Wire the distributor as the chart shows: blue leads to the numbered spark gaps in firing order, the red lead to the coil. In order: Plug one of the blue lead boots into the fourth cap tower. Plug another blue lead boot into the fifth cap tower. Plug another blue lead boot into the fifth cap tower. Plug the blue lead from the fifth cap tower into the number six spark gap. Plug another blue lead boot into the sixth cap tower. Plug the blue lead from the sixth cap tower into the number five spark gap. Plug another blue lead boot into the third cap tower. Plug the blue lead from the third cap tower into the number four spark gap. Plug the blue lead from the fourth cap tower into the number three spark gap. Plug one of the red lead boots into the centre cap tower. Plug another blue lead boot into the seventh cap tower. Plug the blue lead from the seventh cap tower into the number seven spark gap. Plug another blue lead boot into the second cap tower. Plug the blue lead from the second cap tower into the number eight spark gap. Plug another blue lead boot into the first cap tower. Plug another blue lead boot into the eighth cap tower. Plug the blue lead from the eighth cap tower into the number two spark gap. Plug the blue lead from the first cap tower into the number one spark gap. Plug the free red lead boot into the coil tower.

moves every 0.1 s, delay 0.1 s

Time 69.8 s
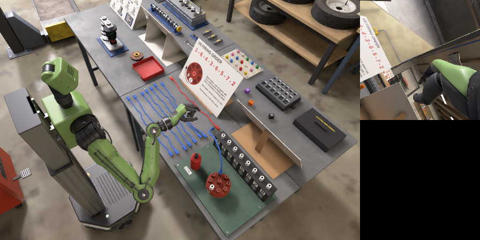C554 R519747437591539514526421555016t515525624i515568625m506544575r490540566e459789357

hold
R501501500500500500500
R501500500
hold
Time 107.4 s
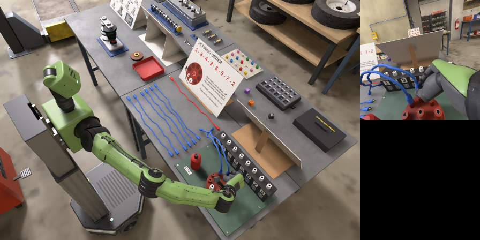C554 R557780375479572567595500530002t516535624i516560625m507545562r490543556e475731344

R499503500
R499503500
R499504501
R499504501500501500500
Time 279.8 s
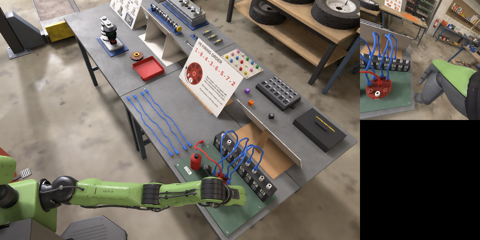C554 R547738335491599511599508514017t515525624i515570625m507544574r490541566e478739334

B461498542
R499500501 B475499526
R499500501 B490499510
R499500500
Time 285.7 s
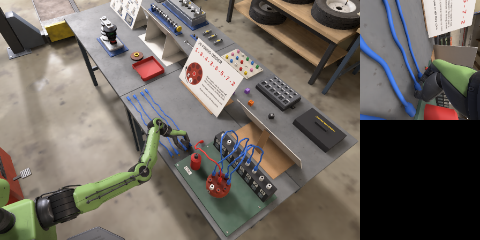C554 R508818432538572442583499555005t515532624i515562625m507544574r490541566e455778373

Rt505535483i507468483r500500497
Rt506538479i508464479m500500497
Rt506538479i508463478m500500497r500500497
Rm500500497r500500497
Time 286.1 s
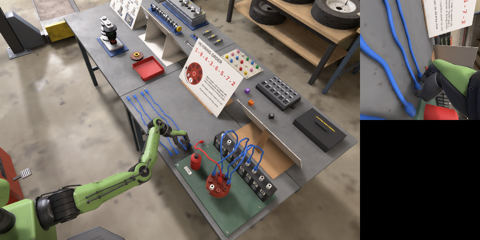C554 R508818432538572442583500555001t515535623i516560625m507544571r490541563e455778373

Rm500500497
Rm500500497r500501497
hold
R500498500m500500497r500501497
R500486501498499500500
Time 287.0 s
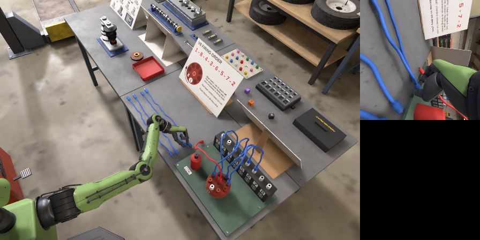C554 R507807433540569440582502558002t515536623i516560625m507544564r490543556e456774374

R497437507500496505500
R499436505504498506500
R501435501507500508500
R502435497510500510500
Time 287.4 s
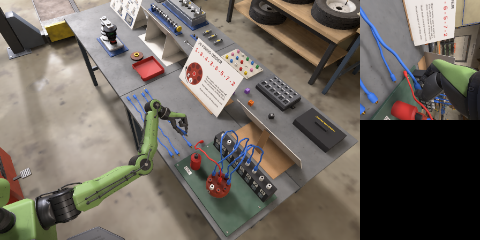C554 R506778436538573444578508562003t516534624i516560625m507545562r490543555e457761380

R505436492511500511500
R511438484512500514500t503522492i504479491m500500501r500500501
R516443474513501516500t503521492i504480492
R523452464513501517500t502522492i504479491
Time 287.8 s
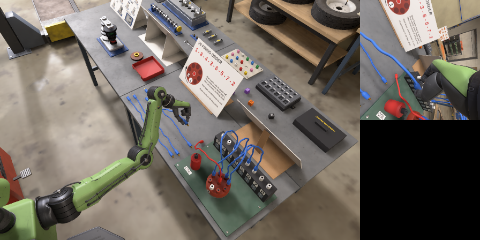C554 R508755433526586455576511564003t516534624i516560625m507545562r490544555e458750382

R529462457512500516500t503526489i504474488
R534473450511500514500t504529487i504470486
R535483447510501512500t504533484i505467482
R534490445510502510500t505536481i507464480
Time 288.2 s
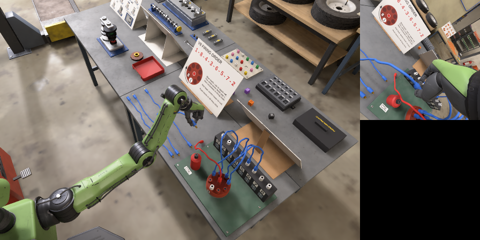C554 R520738414502596473573517566003t515535624i516560625m507545563r490544556e465735372

R532495443511503508500t506538479i508463478
R530498442511504506500
R528501441512505505500t505535482i507465480
R526504440514506504500t504528487i506471485m500500499r500500499
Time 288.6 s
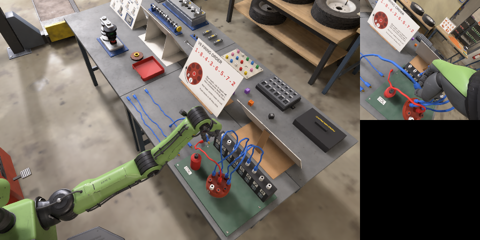C554 R532737394491599486574516566002t515536623i516560625m507545563r490544556e471733362

R524508439516506503500t503522491i504477490
R522516441519507504500t503517494i503482493
R521526445522508505500t503521492i503478491
R520539456525509507500t504525490i502474488m500500501
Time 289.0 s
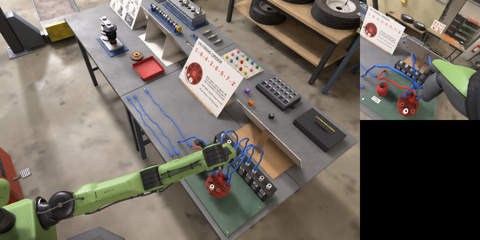C554 R543742367483597515580504560003t515535624i518560625m507545562r490544555e477740346

R518548469526510509500t505530487i503471485r500500501
R516551483525513511500t506533484i502467482
R515550493524515513500t507532484i505469483
R514546501522515513500t507533484i506468483
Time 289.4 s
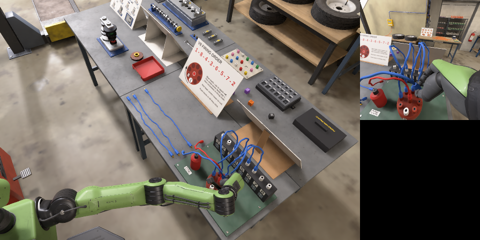C554 R550761357476582552589496546002t514535624i516559625m507545563r490544556e478752341

R513542505519514512500t507529487i506472486
R509537504512509507500t507533484i507468483
R504530502t508537481i508465480
R501517500t506533484i507468483
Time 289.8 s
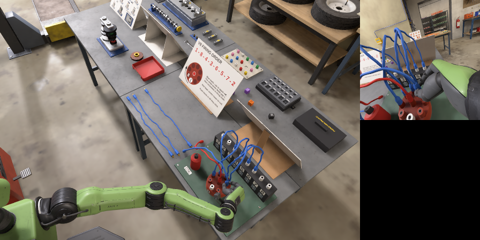C554 R554776359476564573595500531003t516535624i516559625m507545563r490544556e477758341

R500505499t506537481i508465480
Rt504530486i506471485m500500499r500500499
Rt503523491i504478491
Rt503517494i503483494
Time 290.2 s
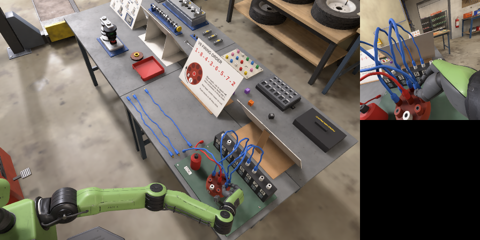C554 R554780359476564573595499531002t516535624i516559625m507545562r490544556e476760340

R499500500500500501500i503483493
hold
hold
hold
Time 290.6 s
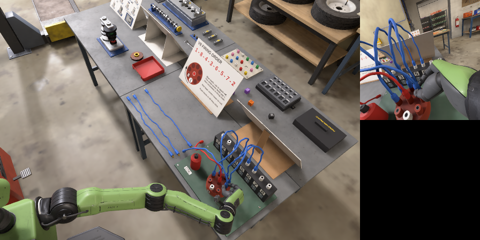C554 R554780359476564573595500531003t517534624i516559625m507545562r490543555e476760340

hold
hold
hold
R500501500
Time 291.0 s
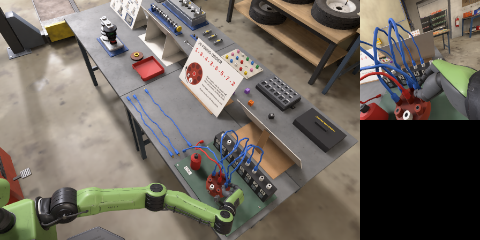C554 R554780359476564573595500531003t517534624i516559625m507545562r490543555e476760340

R501502500
R500504501
R500505501t502519493m499500501r500500501
R500506500
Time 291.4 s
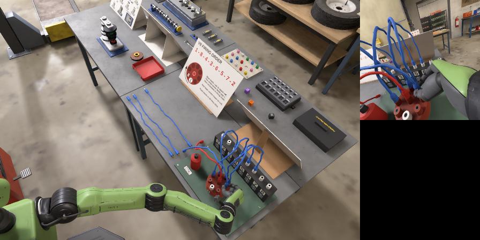C554 R554781360476564573595500531003t517534624i516559625m507545562r490543555e476760340

R500505500
R500504500
R500503500
R499502499
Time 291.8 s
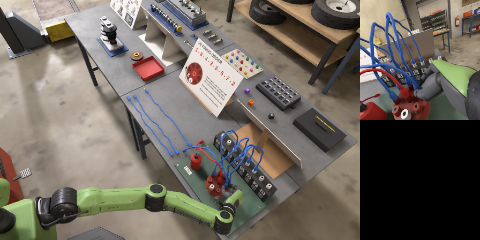C554 R555783360476564573595500531003t517534624i516560625m506545563r490544556e476761340

R499502498
R499503498t501518493
R499503498t501522491i503479491
Rt502526489i505475488
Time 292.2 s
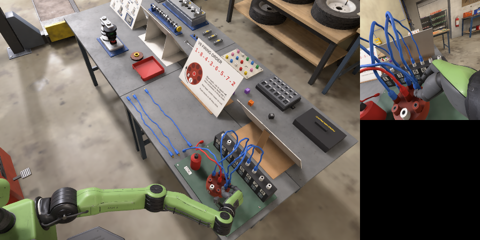C554 R554784359476564573595500531003t517534624i516560625m506545563r490544556e476762340

Rt503529487i506471486
Rt503533484i507468483
Rt504536481i508465480
Rt504538479i508463478
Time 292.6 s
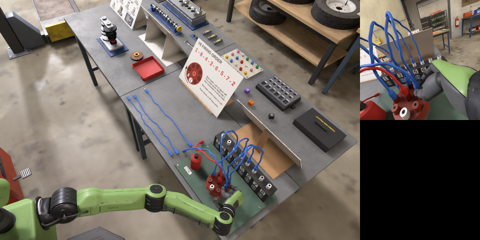C554 R554784359476564573595500531002t517535624i516560625m506545563r490544556e476762340

R499502499
R498503498500499500500t504537480
R498504498
R498505498
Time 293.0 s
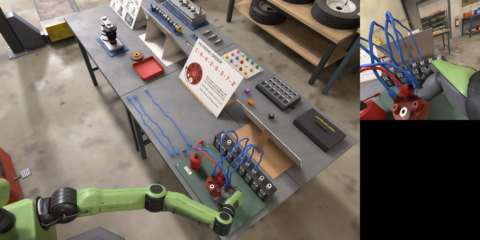C554 R554784359476564573595500531002t516536623i516560625m506545563r490544556e476762340

R498506499
R498505499
hold
R499505499
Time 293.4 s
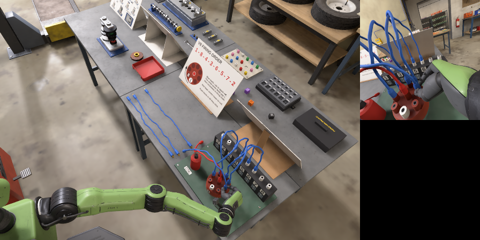C554 R554785359476564573595499532002t516536623i516560625m506545563r490544556e476762340

hold
hold
R499507499
R498509498
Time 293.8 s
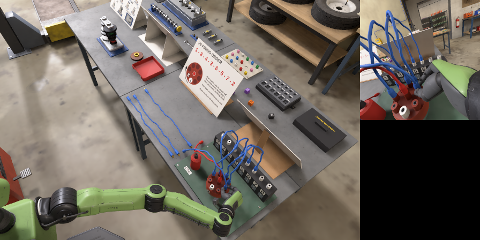C554 R554785359476564573595499532002t516536623i516560625m506545563r490544556e476762340

R498511498
R498513498499499501500
R497515499
R497515498499499502500e498506497
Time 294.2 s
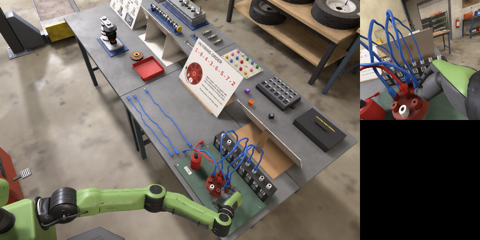C554 R554786359477564573595498532001t517538623i516562625m506545563r490544556e476763340

R497515498e499509498
R497515498499499502500
hold
hold
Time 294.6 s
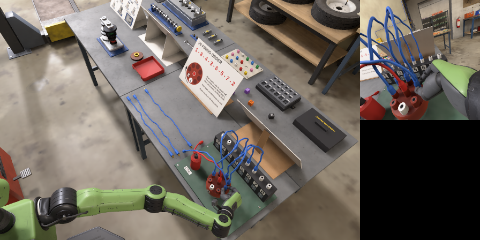C554 R553787358476564573595498533000t518541622i516565625m506545563r490544556e475763340

hold
R501506500500500501500t502524488i505466485
R504502501500501500500t500509497i501487497
R505501501t500499500i500501500
R504502501499501501500t500500499i500504500e500500499
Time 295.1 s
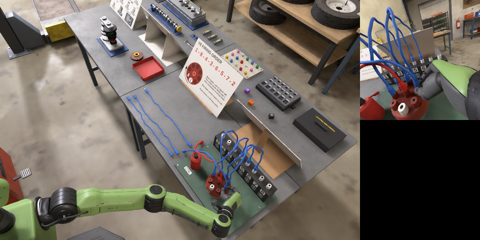C554 R553787358477564573595497532001t518539623i516564625m506545563r490544556e475763340

R503502501500501501500t500500498i500506500
R503498500500502500500t499501499
R504489491500505500500i500501500
R506474481499508500500t500504499i500497500
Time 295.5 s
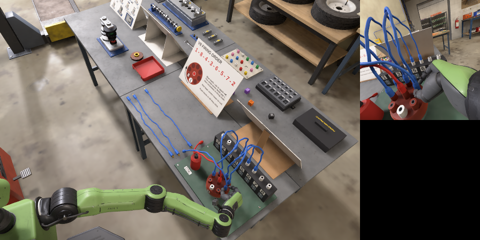C554 R555787358478564574595498530009t518533623i516569625m506545563r490544556e476763340

R506457478498509498500i500497500
R503445482497507496500t499495500m500499504r500498504
R497437496495501494500t498492501i499500500m500498507r500497506
R492435510492496492500t498491502i499501500m500498508r500497507
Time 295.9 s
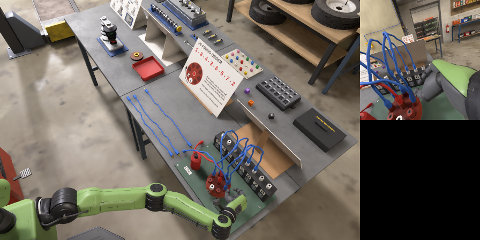C554 R557768350489567573598495519006t518534622i516566625m506544565r490542558e477756341

R488434519491493491500t498494502m500498504r500499505
R484436523490492491500t498495501i499502500m500499503r500500504
R480438525490493490500m500501503
R478439527491494489500m500502503
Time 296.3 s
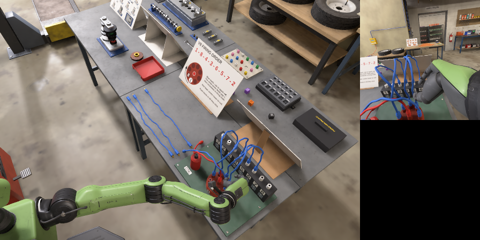C554 R553745357491576564595487529013t516527624i515568625m506542571r490540564e477746344

R475441528492495487500t500499500m500501502
R473442530492496486500
R470445529492497486500m500500501
R467446530493498484500
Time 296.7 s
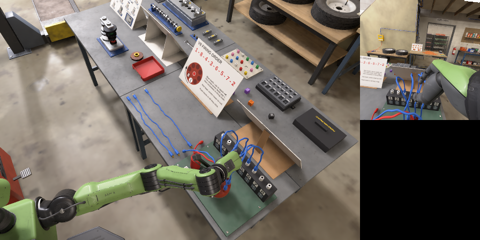C554 R543720368502585553589474538016t515525624i515569625m506543574r490540566e475737353

R464448530494498483500
R460451531495498482500
R457454530497499481500
R454456528498499480500
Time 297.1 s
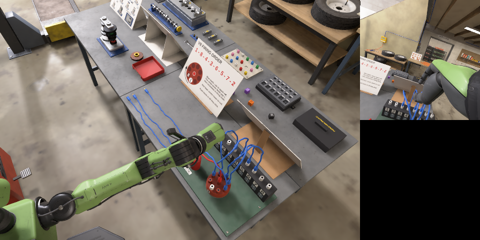C554 R529699380522587545580458543016t515525624i515569625m506543574r490540566e470731363

R451459526500498480500
R448463525501498479500
R444467523503498479500
R441471520504497479500
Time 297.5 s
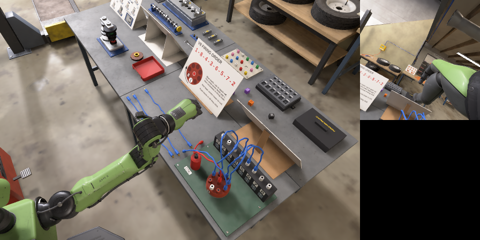C554 R510681391546577544563436544016t515525624i515569625m506543574r490540566e465729372

R439475516506496480500
R437480513507496480500
R434485510508495480500
R433490506509494480500
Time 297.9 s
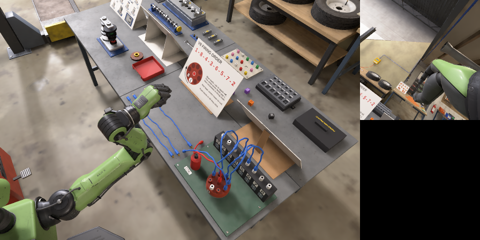C554 R485670399565556552539417541016t515525624i515569625m506543574r490540566e458731381

R436494497510494480500
R442497489511495481500
R455500483510498483500
R470503482508500487500
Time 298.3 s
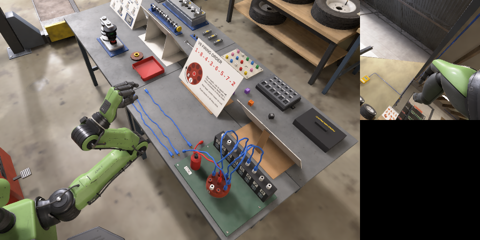C554 R459666399573528562510405530016t515525624i515569625m506543574r490540566e453735387

R485503488505501493500
R495501495
hold
hold
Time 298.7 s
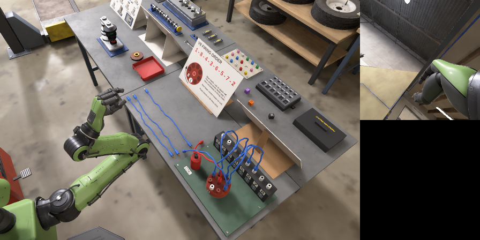C554 R451667394576513564498403522016t515525624i515569625m506543574r490540566e454737386

hold
B501500495
B504500486
B507500474
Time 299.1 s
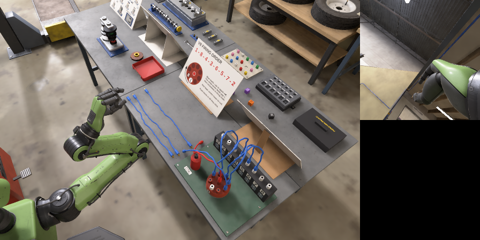C554 R451667394576513564498403523016t515525624i515569625m506543574r490540566e454737386

R500500500 B511500464
B513500455
B516499446
B518499438
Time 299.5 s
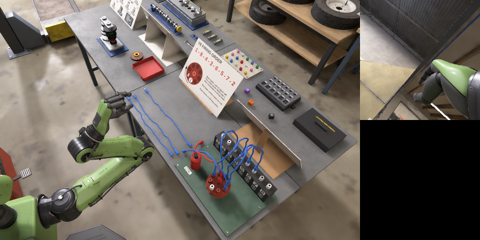C554 R459667389582514556501403523016t515525624i515569625m506543574r490540566e461737381

R501499499 B520499431
B521499426
R500500499 B523498420
B524498417
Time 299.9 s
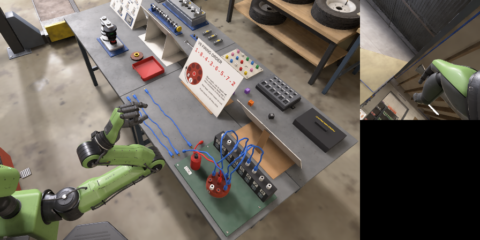C554 R473667376591514539505403522016t515525624i515569625m506543574r490540566e474736368

B524498417
B524498416
B524498417
B524498419
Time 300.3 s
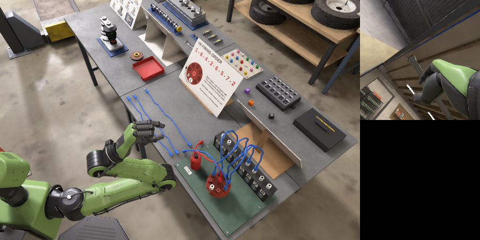C554 R488667353598514513511403520016t515525624i515569625m506543574r490540566e488736343

B523498423
B521498427
B519498435
B517499442
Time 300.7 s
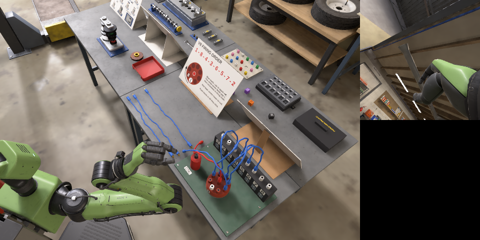C554 R495667336599514494515403518016t515525624i515569625m506543574r490540566e492736328

B515499451
R500500501 B512499459
R500500501 B509499468
B506499478
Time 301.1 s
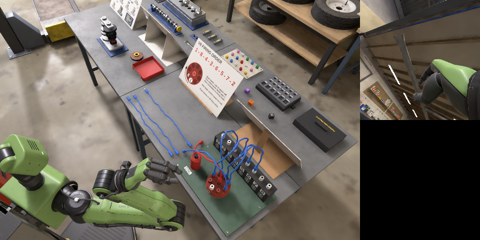C554 R498667321597514479517403515016t515525624i515569625m506543574r490540566e494736314

B503499488
R499500501
hold
hold
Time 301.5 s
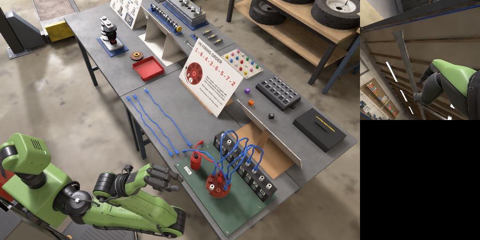C554 R499667317596514475518403514016t515525624i515569625m506543574r490540566e494737310

hold
R508510509496501504500 B500500500
R516521520492502508500
R522530533489499510500
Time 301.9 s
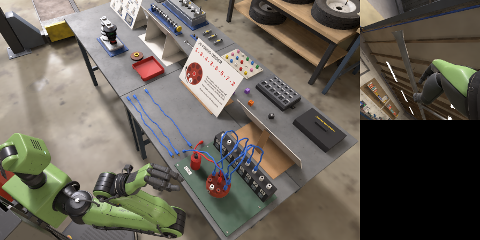C554 R499668318596515474519403516016t515525624i515569625m506543574r490540566e494737310

R523533542489496511500
R521536549491492511500
R517538552493490511500
R512540551494489511500
